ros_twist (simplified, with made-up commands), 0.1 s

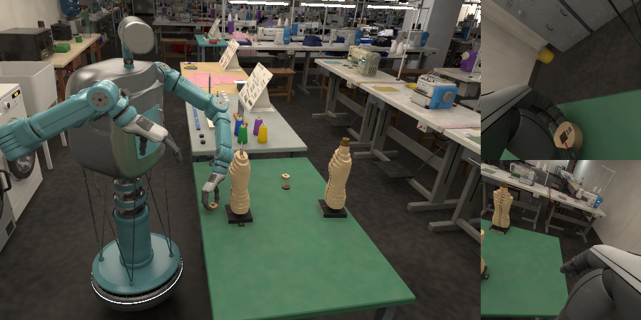R 418 -401 423, 0 31 -95, 100 0 0, 96, tips 15 -11 123, 21 103 125, 4 104 125. L 436 -29 16, 19 -7 -98, 33 95 -1, 33, tips 16 -24 124, 21 -72 125, 4 -72 125. Base. Camera 870 -1174 866, -24 86 -46, 96 29 4

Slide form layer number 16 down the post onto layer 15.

right_twist: {linear: {x: 0.000, y: 0.000, z: 0.000}, angular: {x: 0.00, y: 0.00, z: 0.00}}
right_gripper: {position: 0.096}
right_thumb: {thumb_x: 0.000, thumb_y: 0.000, thumb_z: 0.000}
right_index: {index_x: 0.000, index_y: 0.000, index_z: 0.000}
right_middle: {middle_x: 0.000, middle_y: 0.000, middle_z: 0.000}
left_twist: {linear: {x: 0.003, y: -0.001, z: 0.116}, angular: {x: 0.00, y: 0.00, z: 0.00}}
left_gripper: {position: 0.018}
left_thumb: {thumb_x: 0.000, thumb_y: 0.000, thumb_z: 0.000}
left_index: {index_x: 0.000, index_y: 0.000, index_z: 0.000}
left_middle: {middle_x: 0.000, middle_y: 0.000, middle_z: 0.000}
cmd_vel: {linear: {x: 0.000, y: 0.000}, angular: {z: 0.00}}
